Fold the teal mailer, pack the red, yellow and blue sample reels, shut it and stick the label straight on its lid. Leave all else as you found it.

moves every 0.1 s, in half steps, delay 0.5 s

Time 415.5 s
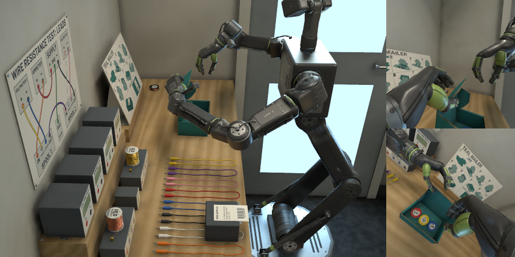C532 R516692693496600501400496494016t515531624i521563625m504562625r487563622l473565609e552680762 L491700675537547580554559440035t515478624i521429625m504428625r487428622l472426609e543704577

R495556490499508496500
R494558487501506498500
R493560483500504500500
R495562483500504500500
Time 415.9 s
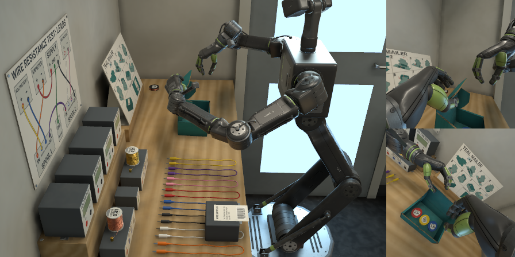C532 R515694693496600500400496494016t515531624i521563625m504562625r487563622l473565609e553679763 L491699675537547580554559440034t515478624i521429625m504428625r487428622l472426609e543704577

R493560483500506500500
R488554479499506502500
R482552472499504502500
R479550469500504500500e485522471
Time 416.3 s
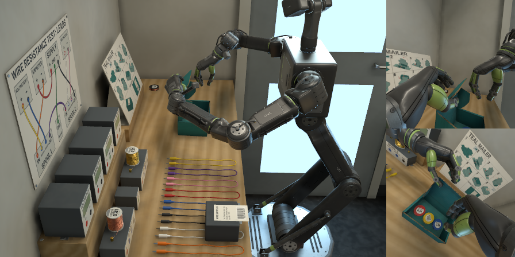C532 R514707690499600501400499499016t515531624i521563625m504562625r487563622l473565609e553681763 L491699675537547580554559440034t515478624i521429625m504428625r487428622l472426609e543704577

R478552467500504500500
R469560457501506503500 Lt500499501
R463570449501508503500
R474578461
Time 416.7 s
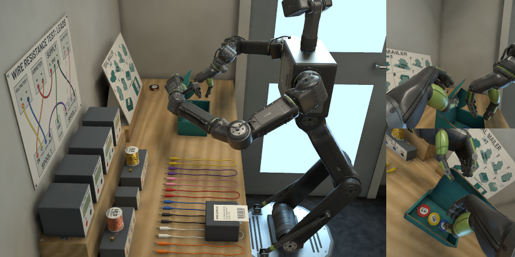C532 R511721686499600500400499503016t515531624i521563625m504562625r487563622l473565609e552689759 L491699675537547580554559440034t515477624i521429625m504428625r487428622l472426609e543704577

R488578481 Lt500499500
R498546495
R502514501 Lt500500499
hold
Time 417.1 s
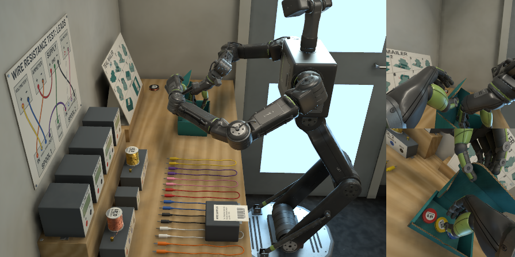C532 R505733679499600501400499507016t515531624i521563625m504562625r487563622l473565609e548695751 L491699675537547580554559440034t515478625i521429625m504428625r487428622l472426609e543704577

hold
hold
R502502501
R502506501
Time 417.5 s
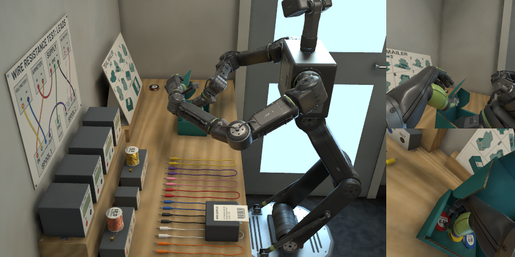C532 R501748673499600501400499509016t515531624i521563625m504562625r487563622l473565609e548702745 L491699675537547580554559440034t515477625i521429625m504428625r487428622l472426609e543704577

R502510501
R503510499
R504510499
R502510501
R502508501
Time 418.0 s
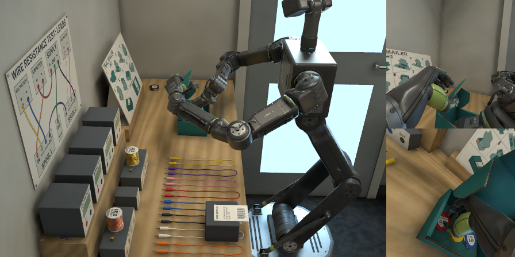C532 R501749673499600501400499509016t515531624i521563625m504562625r487563622l473565609e548703745 L491699675537547580554559440034t515478624i521429625m504428625r487428622l472426609e543704577

R502498501
hold
hold
hold
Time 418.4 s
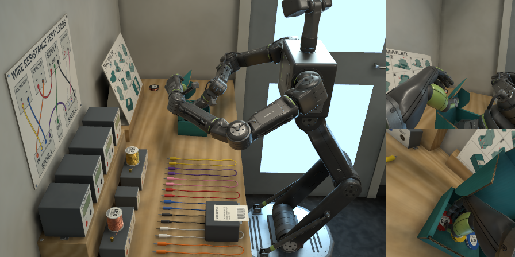C532 R501751673499600501400499509016t515531624i521563625m504562625r487563622l473565609e548704745 L491699675537547580554559440034t515478624i521429625m504428625r487428622l472426609e543704577

hold
hold
hold
hold
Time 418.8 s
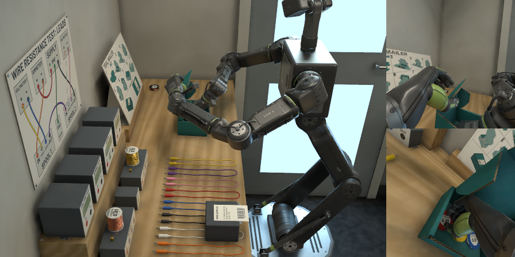C532 R501752673499600501400499509016t515532624i521563625m504562625r487563622l473565609e548704745 L491699675537547580554559440034t515478624i521429625m504428625r487428622l472426609e543704577

R502500501
hold
R501500503
R500500506 Lt499500500
R497500508
R497500509t499500500
R496500511
R496500511
R497500509
R497500508
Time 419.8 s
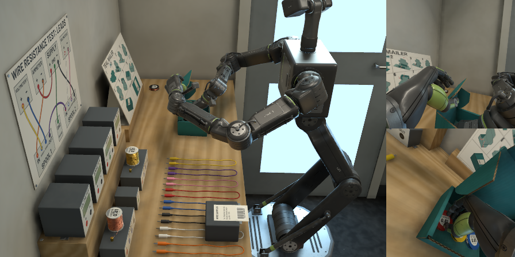C532 R501752674499600501400499509016t516531624i521563625m504562625r487563622l473565609e549704745 L491699675537547580554559440034t515478624i521429625m504428625r487428622l472426609e543704577

R500500506 Lt500500499
Rt498500499
hold
Rt498500500 Lt501500500
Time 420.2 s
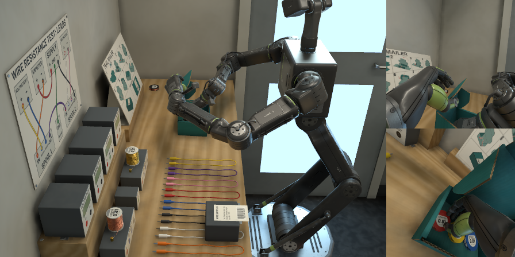C532 R500752676499600501400499509016t516531624i521563625m504562625r487563622l473565609e549704747 L491699675537547580554559440034t515478624i521429625m504428625r487428622l472426609e543704577

Rt499499500
Rt500501500 Lt501499501
R502494501t501498500i500503500m500503500r500504500l499503501 Lt500499501
R502486501t501487501i500513501m500513501r500511501l499511501
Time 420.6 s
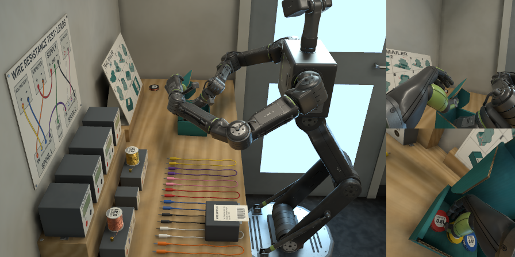C532 R499752677499600501400499509016t515532624i521563625m504562625r487563622l473565609e550704748 L491699675537547580554559440035t515478624i521429625m504428625r487428622l472426609e543704577

R504480495498500499500t501478501i500521501m500516501r500516501l498521500
R507482487t500478500i500520500m500519500r500519500l500517499
R507488486499502497500m500513499r500514499l502509499
R507492487l502503499 Lt500498500
R504496489500500500500t500498500m500503500l500502500
R503498491l499503500
